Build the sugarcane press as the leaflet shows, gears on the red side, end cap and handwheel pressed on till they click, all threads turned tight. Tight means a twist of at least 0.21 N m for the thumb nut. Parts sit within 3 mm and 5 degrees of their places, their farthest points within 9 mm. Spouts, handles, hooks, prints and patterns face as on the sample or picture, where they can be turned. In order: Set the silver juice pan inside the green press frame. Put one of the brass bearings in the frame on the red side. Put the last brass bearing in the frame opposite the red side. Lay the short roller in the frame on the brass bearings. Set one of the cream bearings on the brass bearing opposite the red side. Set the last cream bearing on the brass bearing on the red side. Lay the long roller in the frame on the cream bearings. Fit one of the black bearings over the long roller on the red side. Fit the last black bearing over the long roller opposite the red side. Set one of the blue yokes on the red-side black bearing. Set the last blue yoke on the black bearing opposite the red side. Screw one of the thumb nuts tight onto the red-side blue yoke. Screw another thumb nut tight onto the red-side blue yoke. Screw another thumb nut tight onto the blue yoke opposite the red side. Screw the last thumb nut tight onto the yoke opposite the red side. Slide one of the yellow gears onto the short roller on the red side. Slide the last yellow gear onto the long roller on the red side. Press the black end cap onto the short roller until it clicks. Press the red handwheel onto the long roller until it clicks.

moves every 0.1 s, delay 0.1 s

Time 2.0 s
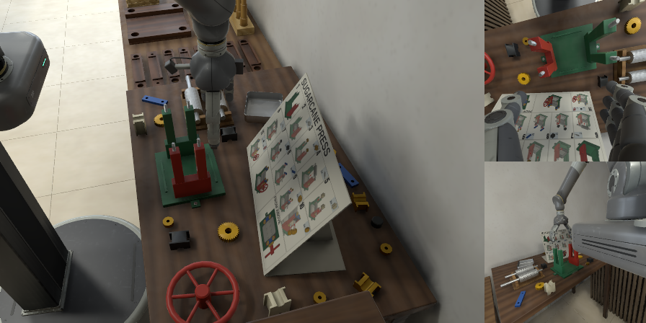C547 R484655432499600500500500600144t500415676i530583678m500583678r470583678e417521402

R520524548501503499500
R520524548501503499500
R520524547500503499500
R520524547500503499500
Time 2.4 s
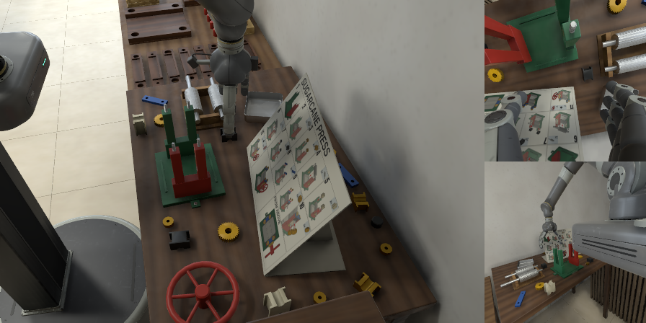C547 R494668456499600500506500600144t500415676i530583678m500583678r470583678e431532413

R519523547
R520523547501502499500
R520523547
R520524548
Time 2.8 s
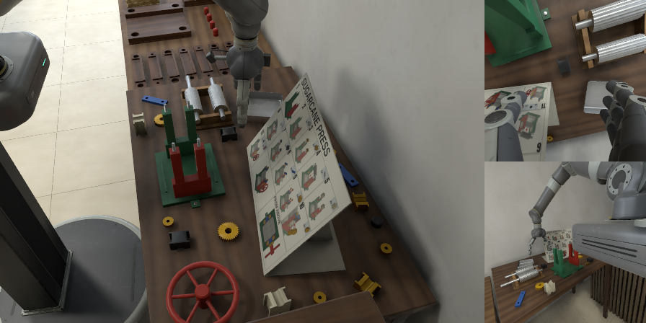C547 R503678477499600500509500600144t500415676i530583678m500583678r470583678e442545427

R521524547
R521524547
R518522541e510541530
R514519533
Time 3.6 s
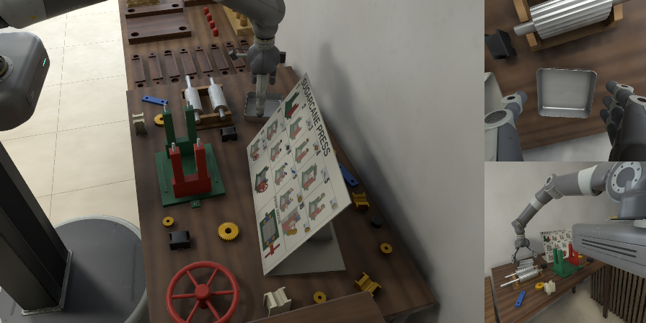C547 R516695506500600500509500600144t500415676i530583678m500583678r470583678e451575451

R501501500500500500500
R500500500
hold
hold
R501507499
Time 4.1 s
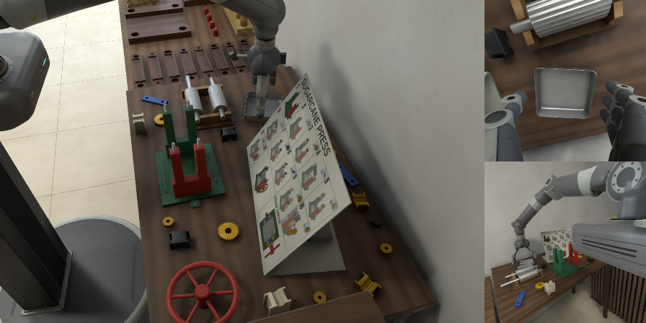C547 R516696507500600500509500600144t500415676i530583678m500583678r470583678e451577452

R501514499
R500517499
R500516500
R500512500
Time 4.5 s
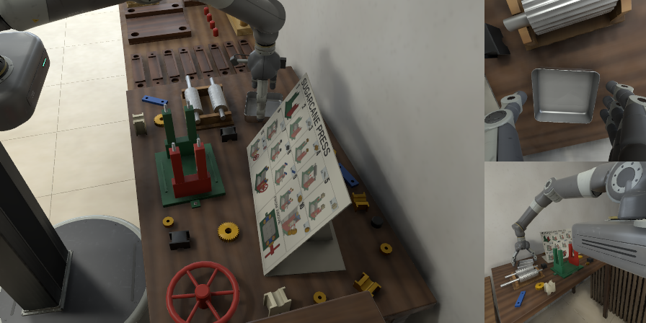C547 R516701506500600500509500600144t500415676i530583678m500583678r470583678e452580453

R500508500
R500505500
R500503500
hold
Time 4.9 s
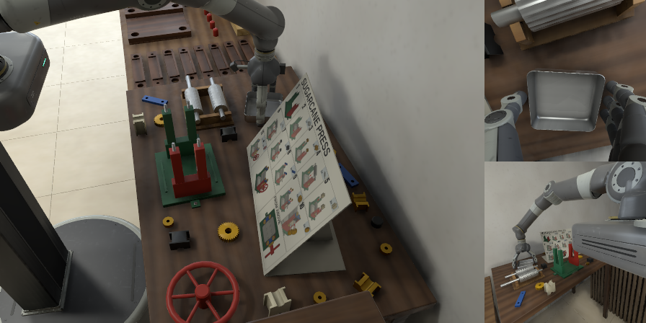C547 R516705506500600500509500600144t500415676i530583678m500583678r470583678e452583453

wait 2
Rt500506500i500495500m500495500r500495500
hold
Ri500495500m500495500r500495500
Ri500495500m500495500r500495500
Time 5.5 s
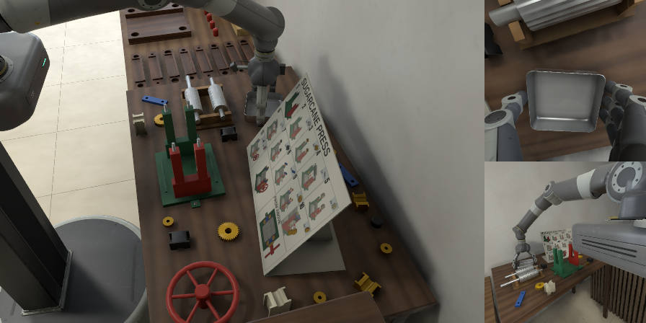C547 R516705507500600500509500600136t500420676i530579678m500579678r470579678e452584453

Ri500495500m500495500r500495500
Rt500501499i500495500m500495500r500495500
Rt500503499i500495500m500495500r500495500
Rt500504500i500495500m500495500r500495500
Rt500499500i500495500m500495500r500495500
Rt500506502i500497501m500497501r500497501
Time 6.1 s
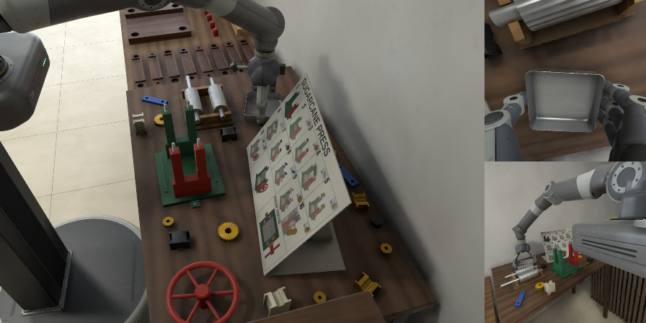C547 R516705507500600500509500600126t500422676i530572678m500572678r470571678e452584453

Rt500520503i500492502m500492502r500492502
Rt500534503i500486502m500486502r500486502
R500498500t500535501i500483501m500483501r500483501
R500496500t500535501i500481501m500481501r500481501
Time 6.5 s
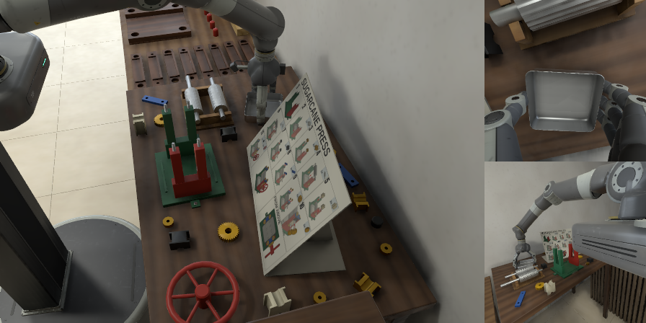C547 R516705506500600500509500600123t500424676i530570678m500570678r470570678e452584453

R497486496
R493470490500501500500
R488458483500506500500
R484455476500512500500
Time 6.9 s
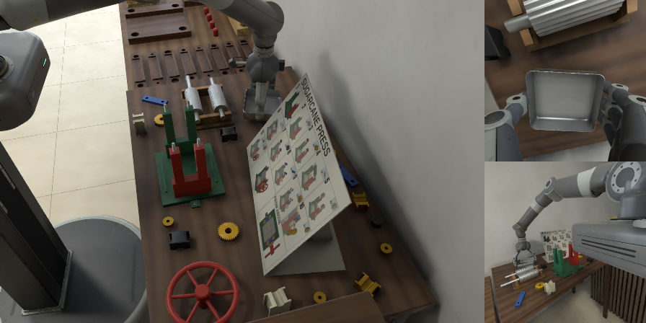C547 R515699505500600500510500600122t500425677i530570678m500570678r470570678e451576451

R480458472500516500500
R479460470500518500500e485452474
R477461468500520501500
R477463467500521501500
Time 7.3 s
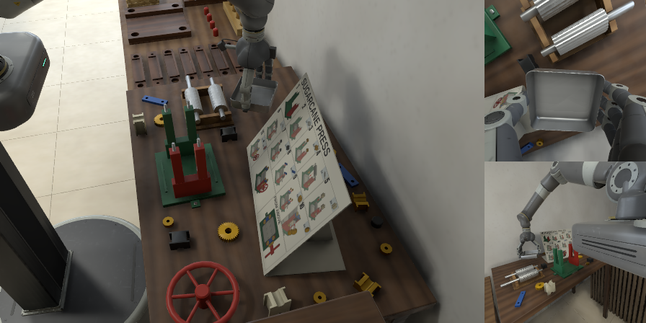C547 R507681494501600500531499595122t500425677i530570678m500570678r470570678e446554440

R477464467500521501500
R476465467499521502500
R475465466499521502500
R475465466500522501500
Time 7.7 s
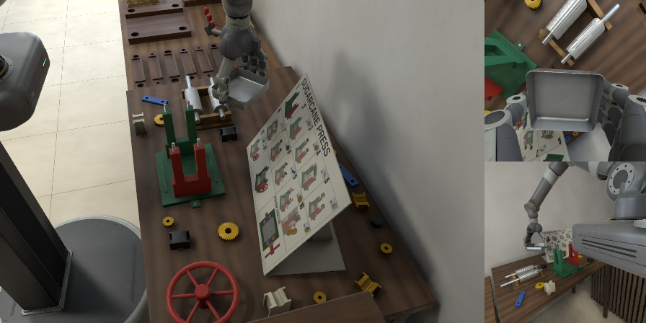C547 R498667481501600501556499583122t500425677i530570678m500570678r470570678e435535431

R475466465500522501500
R474468464500521501500
R472476463499520501500
R469488461499520501500
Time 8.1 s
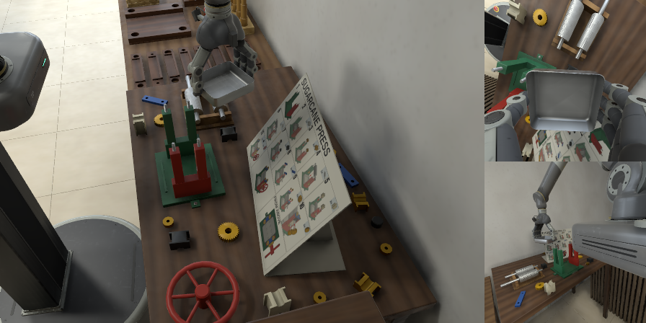C547 R485650464501600501582499557122t500425677i530570678m500570678r470570678e419519424

R466498460500519501500
R465502459500517501500
R469505463500513501500
R475507471
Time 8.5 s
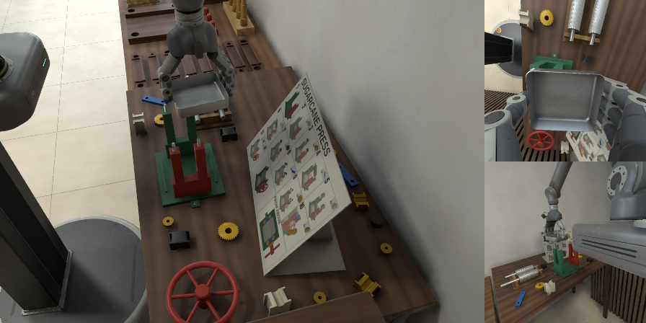C547 R471648447501600500595499531122t500425677i530570678m500570678r470570678e404510421

R483509480
R490509489499500501500
R496507495
R499504499
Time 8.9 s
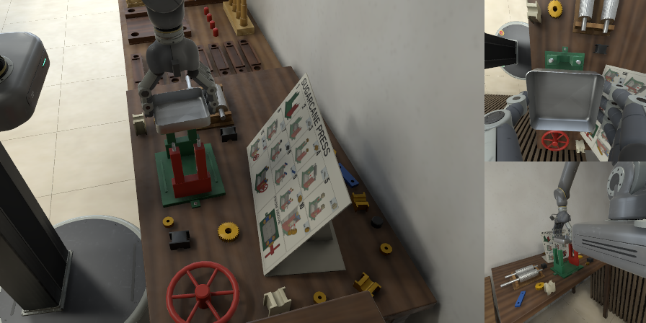C547 R462652437500600500597499526122t500425677i530570678m500570678r470570678e400508418

R500502500
hold
hold
hold
R500507500
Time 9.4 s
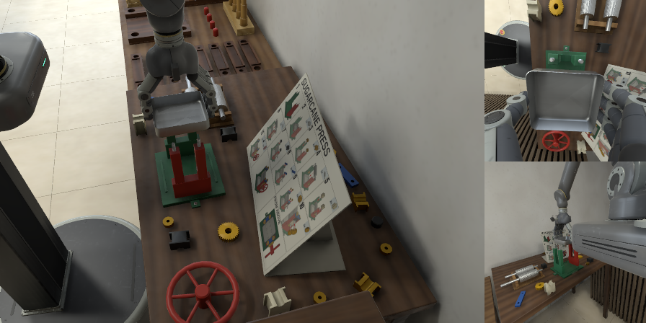C547 R462653437500600500597500526122t500425677i530570678m500570678r470570678e401509418

R500515500
R500518500
R501515500
R500510500
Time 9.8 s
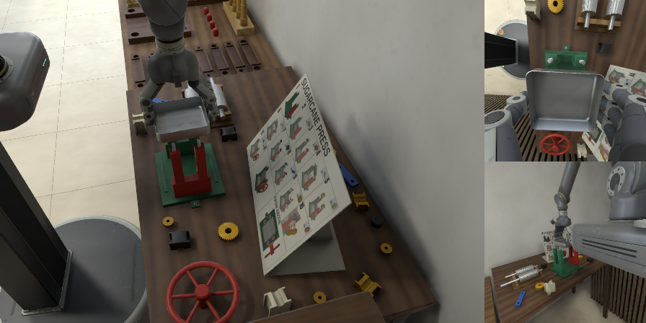C547 R462658437500600500597500526122t500425677i530570678m500570678r470570678e405511418

R500505500
R499503500
R499503500
hold
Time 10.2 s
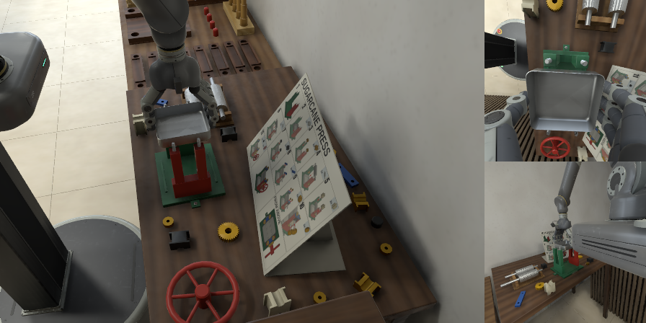C547 R462662437500600500597500526122t500425677i530570678m500570678r470570678e408512418

hold
hold
R500507500
R500517500
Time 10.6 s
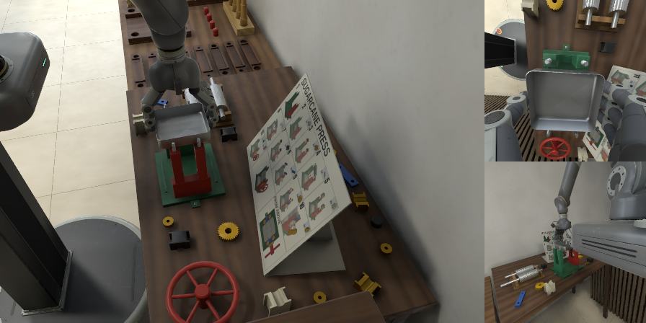C547 R462663437500600500597500526122t500425677i530570678m500570678r470570678e409513418

R500528500e524515498
R500536500e530520500
R500542500e533525506
R500544500e532528511
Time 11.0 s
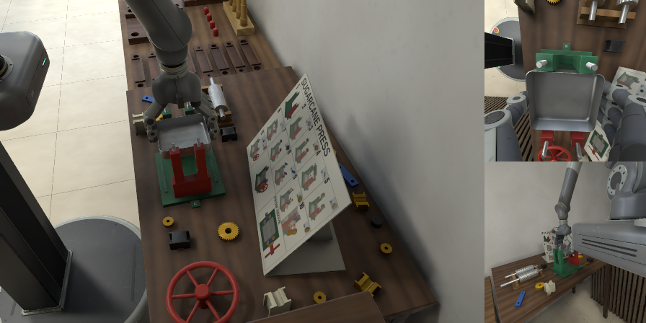C547 R462674437500600500597500526122t500425677i530570678m500570678r470570678e418519418

R500544501
R499542500
R499533500
R500522500
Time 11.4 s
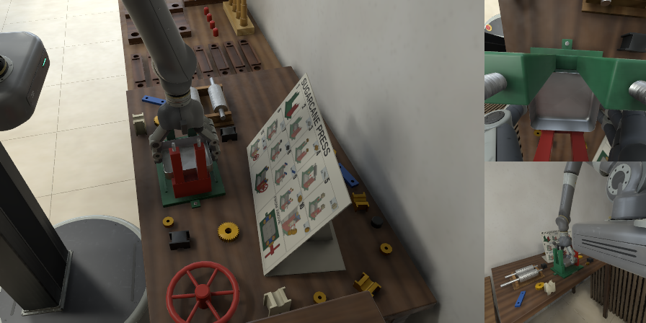C547 R462694437499600500597501526122t500425677i530570678m500570678r470570678e432532423

R500512500
R500507500
R500504500
R500502500
